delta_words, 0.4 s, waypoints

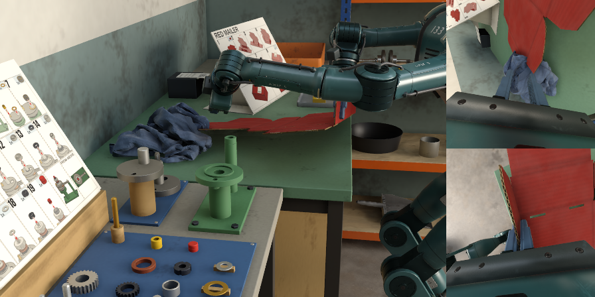R 282 404 1334, -15 90 -42, -94 0 34, 3. L -30 367 1340, -20 59 78, -14 77 -62, 30. Base. Camera 523, -1 34 94, 100 3 0

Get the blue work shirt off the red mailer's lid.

R right 0 tipaway 0 close 3 L right 2 down 23 ccw 1 tipleft 1 B500500500
